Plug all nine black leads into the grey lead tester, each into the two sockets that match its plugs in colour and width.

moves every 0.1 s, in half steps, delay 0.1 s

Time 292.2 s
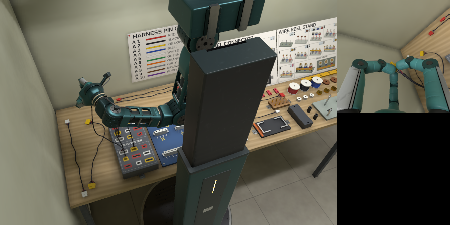C548 R413712464446551567531586460008t500495630i512507637m484509637e508716442

R550434448510502510500
R562442459507506507500i483490485
R576450471505512505500t500499501i483490486m518490486
R589466490502518500500i484491486m517490487
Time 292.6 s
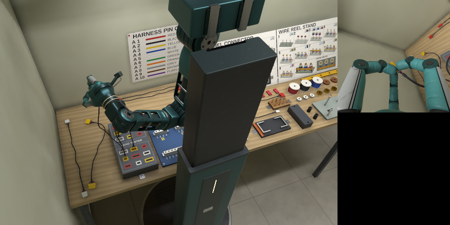C548 R426698454445543571524590465007t500496629i512507637m484509637e511717440

R594480507498522498500i484491487
R596492520492524497500t500499500m516491487
R595502528487526496500
R587520538481528492500
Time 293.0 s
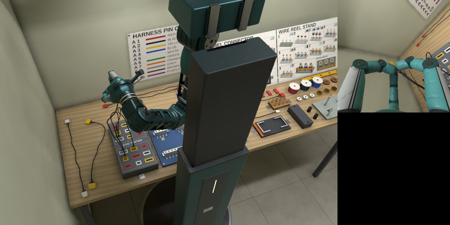C548 R447694456457546578519589458008t500495630i512507637m484509637e516717442

R577536547478528488500i484491486m517490487
R566550553474528485500t500501499i483490485m518490485
R555562557472526485500m518489485
R546568557470524484500
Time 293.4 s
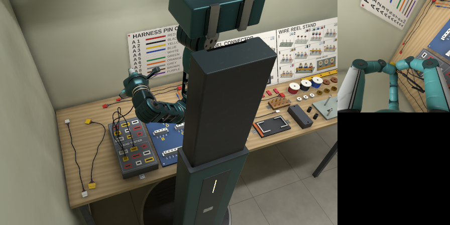C548 R463703466476562575516578440008t500495629i512507637m484509637e521717447

R539574552468520484500
R531582540460518485500
R521588528452514485500
R514586515448508486500
